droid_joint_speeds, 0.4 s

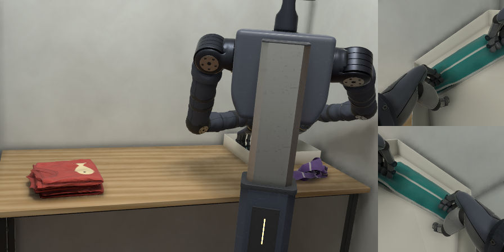R joints 57 22 -78 58 64 -34 10, 660 -91 22, -3 11 -99, 88 47 2, 40, tips 15 19 125, 21 74 125, 4 75 125, -12 75 122, -28 77 109. L joints 31 11 -52 83 -6 -80 80, 574 70 22, 7 -8 -99, -88 -47 -2, 41, tips 15 -19 124, 21 -75 125, 4 -75 125, -12 -75 121, -27 -77 109. Torso joints 761. Base. Camera -1417 55 610, 96 15 -24, 17 -98 7

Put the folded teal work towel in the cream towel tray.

[0.04, 0.13, 0.02, 0.26, -0.12, -0.08, 0.18, 0.58, 0.000, 0.000, 0.000, 0.000, 0.000, 0.000, 0.000, 0.000, 0.000, 0.000, 0.000, 0.000, 0.000, 0.000, 0.000, 0.04, 0.04, -0.02, 0.18, 0.01, -0.16, 0.00, 0.58, 0.000, 0.000, 0.000, 0.000, 0.000, 0.000, 0.000, 0.002, 0.001, 0.000, 0.000, 0.000, 0.000, 0.000, 0.000, -0.004, 0.000, 0.000, 0.000]
